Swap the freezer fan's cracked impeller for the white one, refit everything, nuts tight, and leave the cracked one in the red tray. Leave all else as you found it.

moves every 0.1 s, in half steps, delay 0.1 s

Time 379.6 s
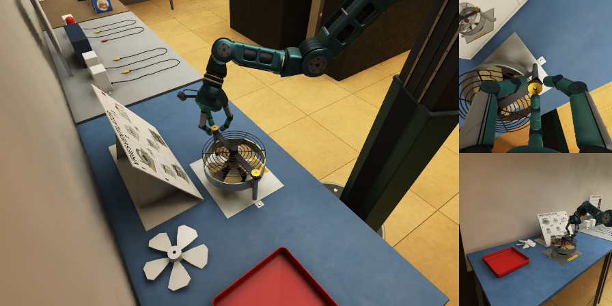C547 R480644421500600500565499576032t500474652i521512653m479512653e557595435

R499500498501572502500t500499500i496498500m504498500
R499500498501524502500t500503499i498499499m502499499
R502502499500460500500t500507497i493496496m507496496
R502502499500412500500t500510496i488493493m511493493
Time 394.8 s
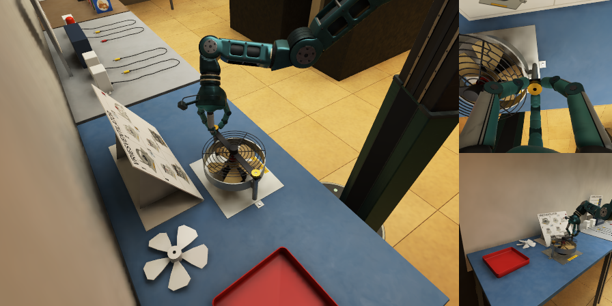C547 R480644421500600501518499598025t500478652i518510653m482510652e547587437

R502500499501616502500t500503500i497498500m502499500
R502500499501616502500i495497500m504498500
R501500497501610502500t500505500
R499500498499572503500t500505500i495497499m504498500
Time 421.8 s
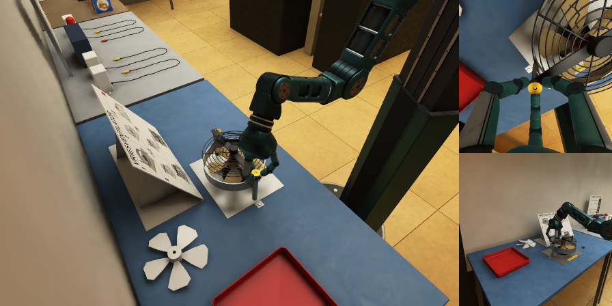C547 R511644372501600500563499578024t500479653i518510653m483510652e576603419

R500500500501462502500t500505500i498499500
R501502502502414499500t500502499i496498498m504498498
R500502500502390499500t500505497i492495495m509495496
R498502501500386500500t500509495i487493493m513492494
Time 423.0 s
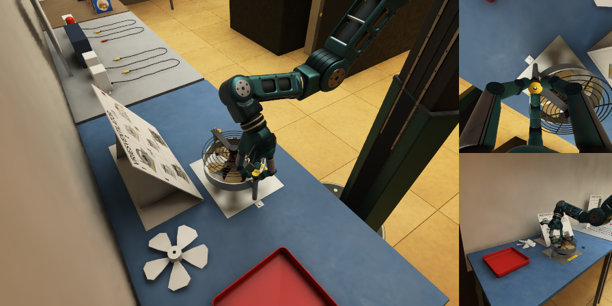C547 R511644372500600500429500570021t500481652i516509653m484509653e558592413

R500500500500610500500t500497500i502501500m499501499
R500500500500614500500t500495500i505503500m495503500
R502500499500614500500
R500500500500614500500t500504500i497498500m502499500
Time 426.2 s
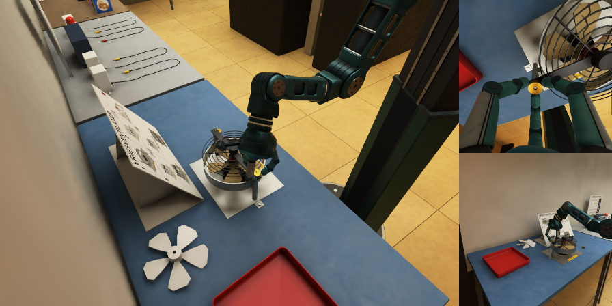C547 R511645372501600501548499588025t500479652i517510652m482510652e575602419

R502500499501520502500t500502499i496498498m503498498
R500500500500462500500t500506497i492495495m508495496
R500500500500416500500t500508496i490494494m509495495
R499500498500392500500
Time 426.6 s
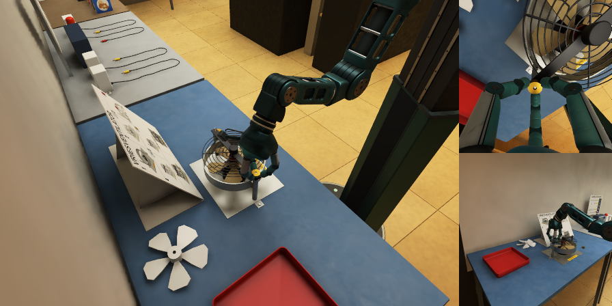C547 R511645372500600500564500577021t500480652i516509653m484509652e577603419

R499500498500384500500t500508497i490494495m509495496
R499498498499386498500t500509497i488493494m510494495
R499498498499386498500t500510496i487492493m512493494
R499500498500386500500
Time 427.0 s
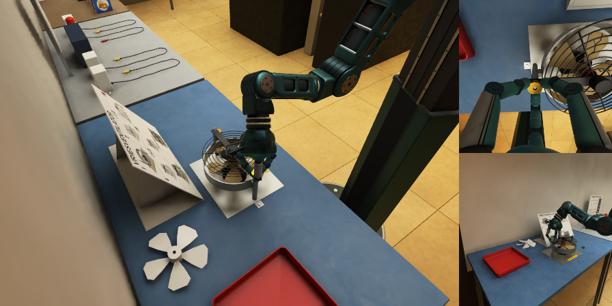C547 R511645372500600500491499600020t500481652i516509652m485509652e568599418

R501500497500394500500t500507497i490494495m509495496
R501498497499430498500t500502499i497498499m503498499
R502498499501478497500t500499500i501500500m499500500
R502500499502538499500t500498500i501501500
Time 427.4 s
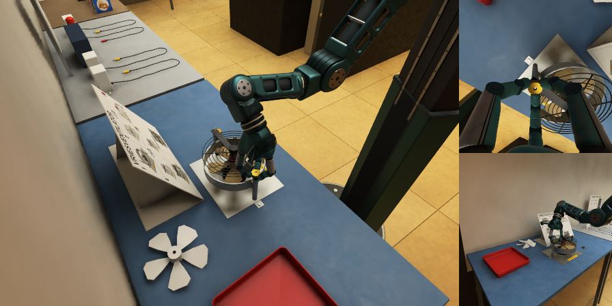C547 R511645372500600500429500571020t500481652i516509652m484509652e558592413

R502500499501586502500t500498500i502501500m499501500
R502500499501610502500t500498500i502501500m499501500
R501500502500614500500t500496500i505503500m497502499
R501500502500614500500m496502500
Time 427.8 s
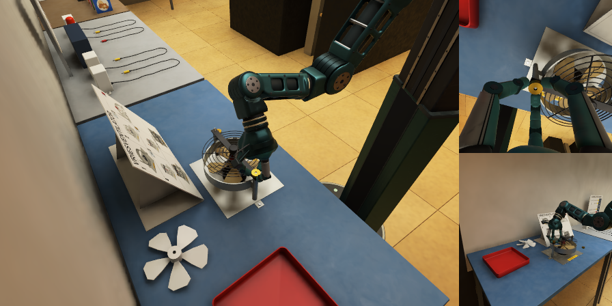C547 R511644372500600501469499595025t500478652i518510653m482510652e564597417

R500500500499614503500t500503500i497498500m502499500
R499500498499612503500
R502500499501606502500
R502500499501570502500t500505500i495497500m504498500
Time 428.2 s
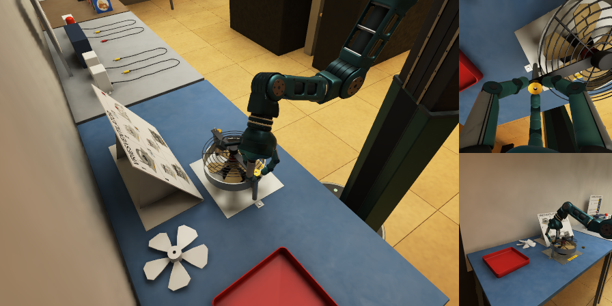C547 R511644372501600500547500588025t500479652i518510653m482511652e575602419

R500500500501530502500t500502500i499499499m504498500
R500502500500506500500t500501500i497498499m501500500
R500502500t500504498i492496496m506497497
Rt500508496i488493494m510494494
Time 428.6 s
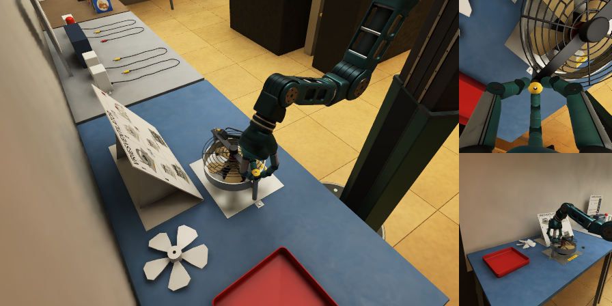C547 R511644372500600500573500569022t500481653i517510653m483510653e578603419

hold
R500500500500492500500
R500500500500456500500
R500500500500414500500
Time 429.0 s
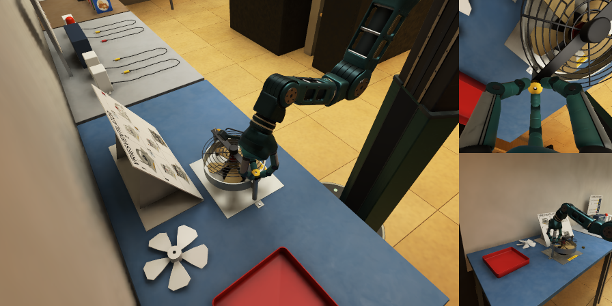C547 R511645372500600500571500570020t500481652i516509653m484509652e578603419

R500500500500392500500m508495496
R498500501500386500500t500508496i488493494m509495495
R500500500500386500500t500509496i487492493m511494494
R499500498499388498500t500511495i486492492m512493493
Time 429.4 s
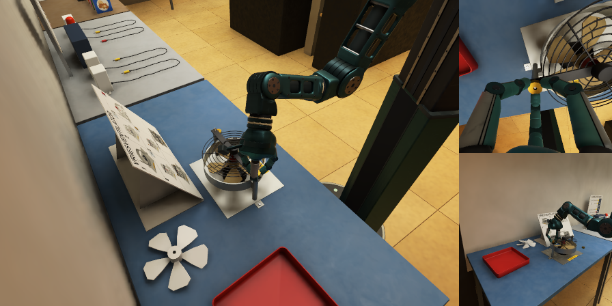C547 R511645372500600501511499599020t500481652i516509653m485509652e571601419

R499500498499388498500m512493494
R499500498499394498500t500508497i489494495m509495496
R501498497500430500500t500502499i496498499m503498499
R502498499500478500500t500499500i501500500m499500500
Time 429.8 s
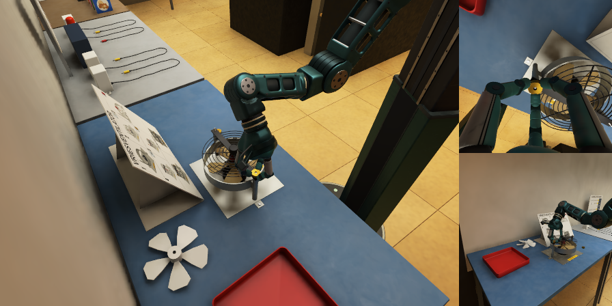C547 R511645372500600500437500578019t500482652i515509652m485509652e559593414

R502500499500538500500t500498500i501501500
R500500500502586499500t500498500i502501500m499501500
R500500500500610500500t500498500i502501500m499501500
R500500500500614500500t500496500i505503500m496502500
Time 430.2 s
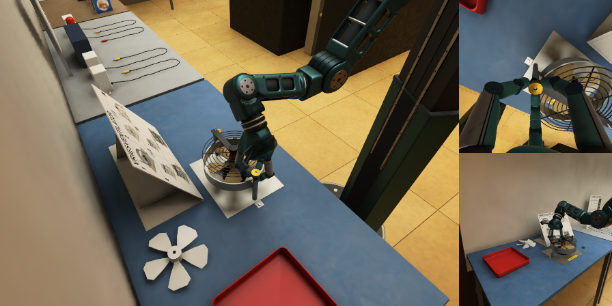C547 R511645372500600501451500587024t500479652i517510653m483510652e561595415

R502500499501614502500t500496500
R500500500501614502500t500503500i496498499m502499500
R500500500499612503500
R502500499499606503500i495497500
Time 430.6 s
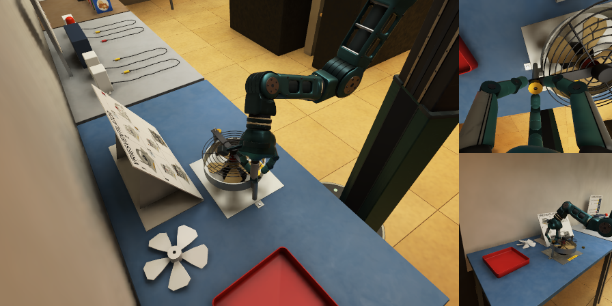C547 R511644372501600501529499596031t500476652i521512653m480512652e572601419

R502500499499570503500i496498500m504498500
R500500500500522500500t500499500i501500500m504498500
R500500500500462500500t500502499i496498498m503498499
R500500500502414499500t500506497i491495495m507496496
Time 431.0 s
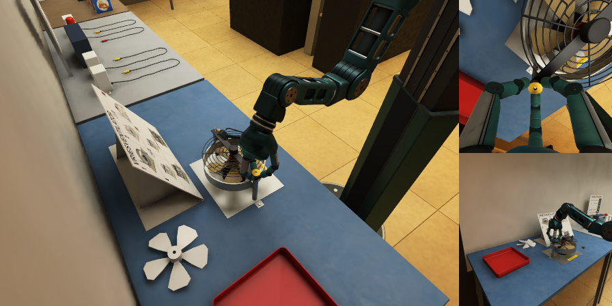C547 R511644372500600500571500570023t500480652i517510653m484510653e578603419

R498500501500390500500t500509496i488493494m509495494
R497500499500386500500t500510496i487493494m510494494
R497500499498386501500t500510496i487492493m511494494
R499498498500386500500t500510496
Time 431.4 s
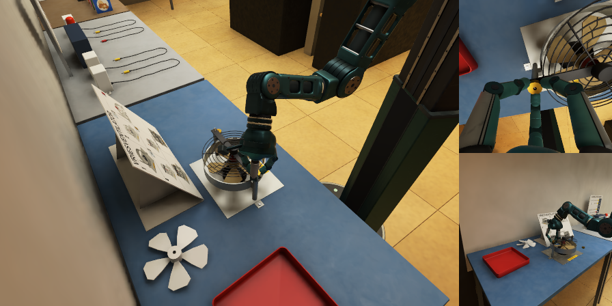C547 R511645372500600501511499599020t500481652i516509652m485509651e571601419

R499498498499386498500
R499500498501394497500t500508497i490494495m509495496
R501498497499430498500t500502499i496498499m503498499
R501498497500478500500t500499500i501500500m499500500
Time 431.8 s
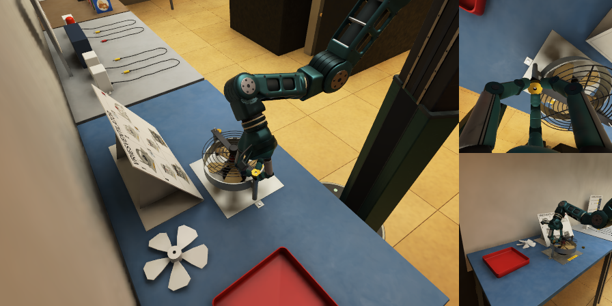C547 R511645372500600500437500578020t500481652i516509652m485509652e559593414

R502500499502538499500t500498500i501501500
R502500499502586499500t500498500i502501500m499501500
R502500499500610500500t500497500i502501500m499501500
R500500500500614500500t500497500i503502500m498501499
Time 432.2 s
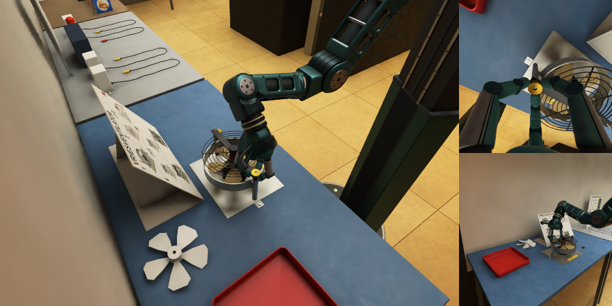C547 R511644372500600501451500587024t500479652i517510652m483510652e561595415

R501500502500612500500t500498500m498501499
R502500499501612502500t500502500i497498500m502499500
R502502499501614502500t500504501
R502500499499606503500
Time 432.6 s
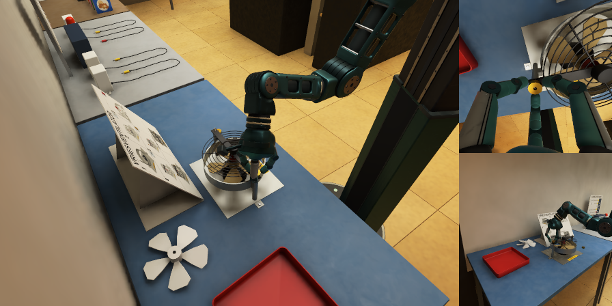C547 R511644372501600501529499596028t500477652i519511652m481511652e572601419

R500500500499570503500t500504500i495497500m504498500
Rt500506500i499500500m500500501
R500500500500506500500t500502500i498499499m501500500
Rt500505498i493496496m506496497
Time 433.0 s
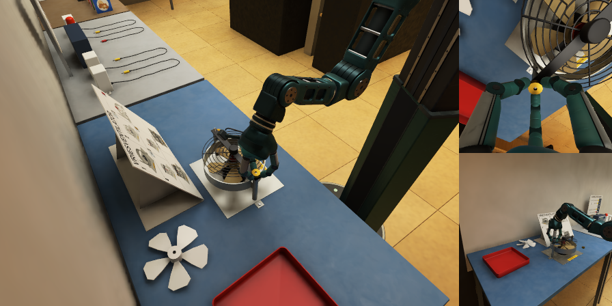C547 R511644372500600500572500569022t500481653i517510654m483510653e578603419

Rt500508495i487493493m512493493
Rt500511494i484491491m515491491
R500500500500492500500m514492492
R500500500502456499500i485492492
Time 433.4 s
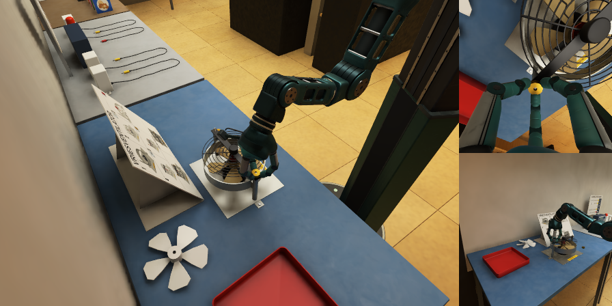C547 R511645372500600500572500569020t500482652i516509652m484509652e578603419

R500500500502414499500
R500500500500392500500
R500498500498386501500
R500498500500386500500
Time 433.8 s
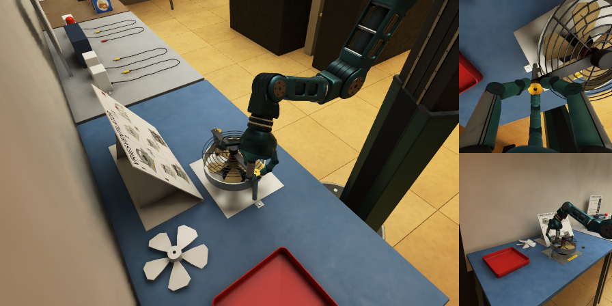C547 R511645372500600501531499595019t500482652i516509652m484509652e573602419

R500500500499386498500
R500500500499386498500
R500498500499394498500t500508497i489494495m510494495
R502498499500430500500t500503499i496498499m504498499
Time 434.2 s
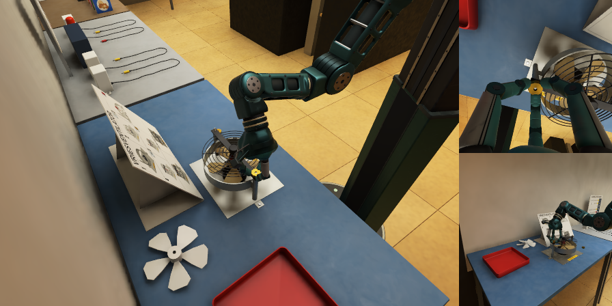C547 R511645372500600500452500588019t500482652i516509652m484509652e562595416

R500498500500478500500t500499500i501500500m499500500
R500500500500538500500t500498500
R500500500502586499500i501501499m499501499
R503500501500610500500t500498500i502501500m498501500
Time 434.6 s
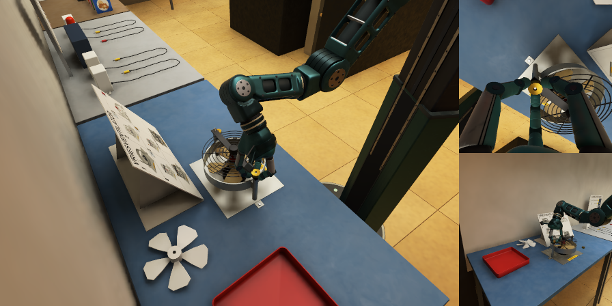C547 R511644372500600500435500576023t500480652i517510653m483510652e559593414

R500500500498614501500t500495500i505503500m496502500
R500500500500614500500t500495499
R500500500500614500500t500503500i497498500m502499500
R502500499501612502500t500505500i496498500
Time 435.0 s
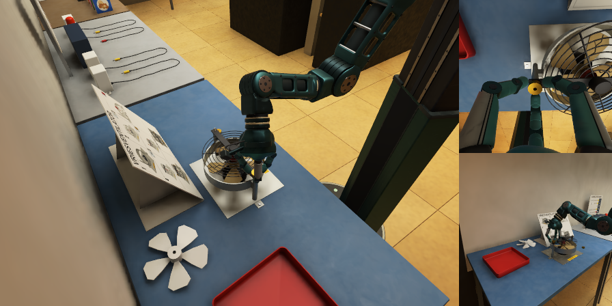C547 R511644372501600500509499600031t500476652i521512652m480512652e570600418

R502500499499606503500t500504500
R501500497499570503500t500499500i495497500m504498500
R502500499500522500500t500499500m504498500
R500500500502460499500i499500499m501499500
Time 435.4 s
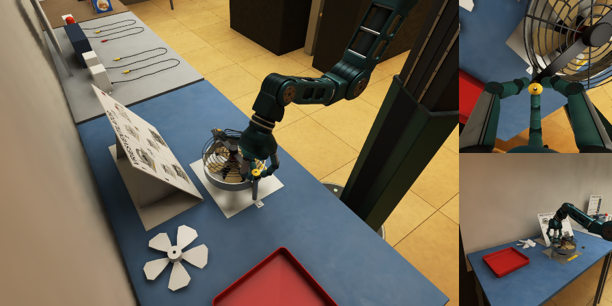C547 R511644372500600500571500571024t500479652i517510653m483510652e577603419

R500502500502414499500t500505499i494497497m504498498
R497502499500392500500t500509497i489494494m509495495
R498500501498388501500t500512495i486492492m513493493
R498498501497386499500
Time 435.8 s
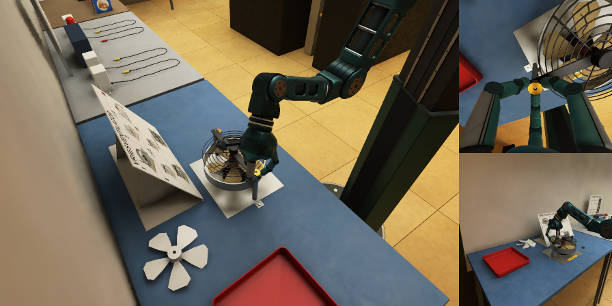C547 R511645372500600501531499595021t500480652i516509652m484509652e573602419

R500498500499386498500
R499498498499386498500
R499498498500392500500t500507497i490494495m509495495
R499498498500430500500t500502499i496498498m503498498
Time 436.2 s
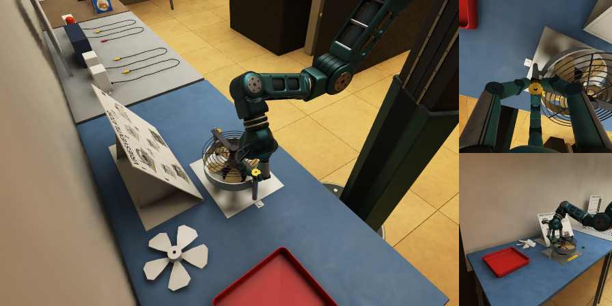C547 R511645372500600500452500588020t500481652i516509652m485509652e562595416

R499498498502478499500t500499500i501500500m499500500
R500498500502538499500t500498500i501501500
R500500500500586500500t500498500i502501500m499501500
R501500502500610500500t500498500i502501500m499501500
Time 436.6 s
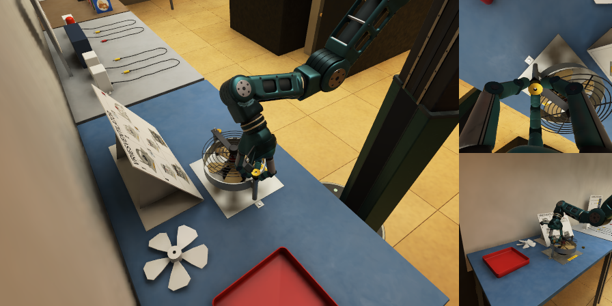C547 R511644372500600501436499577023t500479652i517510652m483510652e559593414

R503500501500614500500t500497500i504502500m497502500
R502500499498614501500m497502499
R502500499498614501500t500502500i498499500m502499500
R500500500500614500500t500504500i496498500
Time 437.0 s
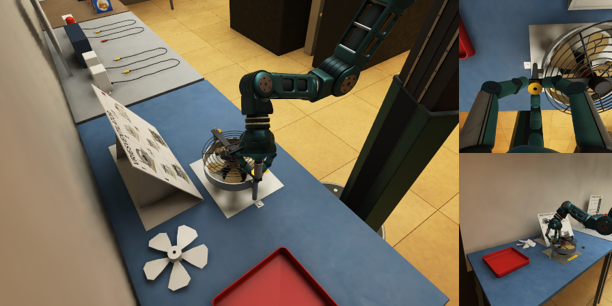C547 R511644372500600501509499600029t500476652i520512652m481511652e570600418

R502500499501604502500
R501500497499568503500t500504500i496498500m504498500
R500500500501530502500t500499500i496498500m499500500
Rt500502499i497498498m503498498
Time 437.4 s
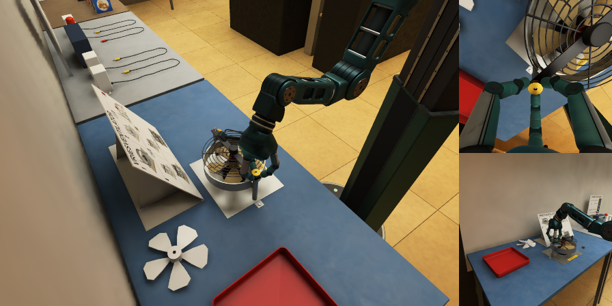C547 R511644372500600500570500571023t500480652i517510653m483510652e577603419

Rt500505498i493496496m507496497
Rt500508497i491495495m510494495
hold
R502500499500492500500
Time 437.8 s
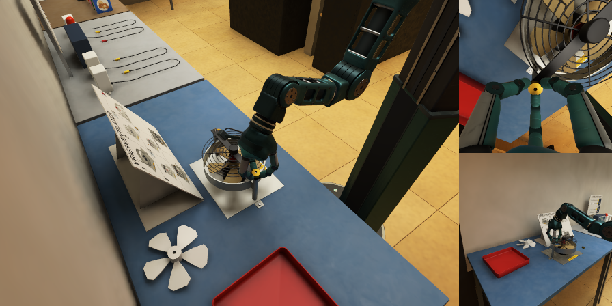C547 R511644372500600500573500569020t500481652i516509652m484509652e578603419

R502500499500454500500
R501500502499414498500
R501500502499392498500i490494495m509495496
R500500500500388500500t500508496i489494494m510494495
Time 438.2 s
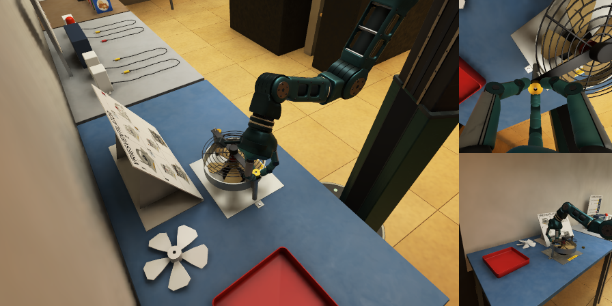C547 R511644372500600500540500592020t500481652i516509652m484509652e575602419

R500500500500386500500t500509496i488493494m512494494
R500500500499386498500i487493493m513493494
R500500500499386498500m513493494
R500500500499394498500t500507497i490494495m509495495
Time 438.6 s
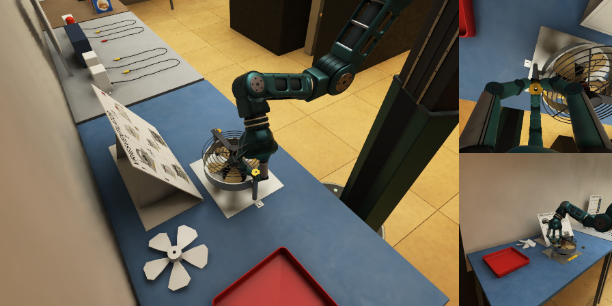C547 R511645372500600500461500592020t500482652i516509652m484509652e565597417

R500500500499430498500t500502499i497498499m503498499
R500500500500478500500t500499500i501500500m499500500
R500500500502538499500t500498500i501501500m499501500
R501500502502586499500t500498500i502501500m499501500
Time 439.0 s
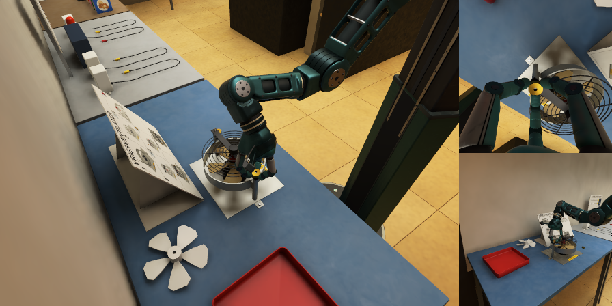C547 R511645372500600500430500572022t500480652i516509652m483510652e558592413

R501500502500610500500t500498500i502501500m498501500
R501500502499614503500t500497500i503502500m497502500
R500500500499614503500i503502500
R502498499498614501500t500502500i498499500m502499500
